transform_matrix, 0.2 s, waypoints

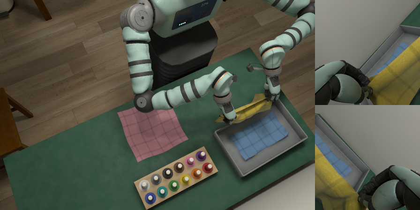R 513 -58 171, 1 1 -100, 100 1 1, 0, tips 16 38 102, 18 46 105, 7 45 104. L 501 145 171, 1 0 -100, -100 -2 -1, 0, tips 12 -47 100, 16 -56 104, 2 -54 104. Base. Camera 684 -459 1152, -32 17 -93, 44 90 1
right matrix: -0.015 1.000 0.007 0.513 1.000 0.015 0.007 -0.058 0.007 0.007 -1.000 0.171; gripper: 0.000; thumb: 0.016 0.038 0.102; index: 0.018 0.046 0.105; middle: 0.007 0.045 0.104
left matrix: 0.021 -1.000 0.007 0.501 -1.000 -0.021 0.002 0.145 -0.001 -0.007 -1.000 0.171; gripper: 0.000; thumb: 0.012 -0.047 0.100; index: 0.016 -0.056 0.104; middle: 0.002 -0.054 0.104
base: 0.000 0.000 0.000

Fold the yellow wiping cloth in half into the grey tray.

right matrix: -0.014 1.000 -0.002 0.483 1.000 0.014 0.003 -0.076 0.003 -0.002 -1.000 0.166; thumb: 0.018 0.067 0.083; index: 0.016 0.021 0.091; middle: 0.004 0.034 0.098
left matrix: 0.017 -1.000 0.001 0.472 -1.000 -0.017 -0.003 0.127 0.003 -0.001 -1.000 0.166; thumb: 0.018 -0.073 0.081; index: 0.016 -0.034 0.096; middle: 0.004 -0.044 0.100
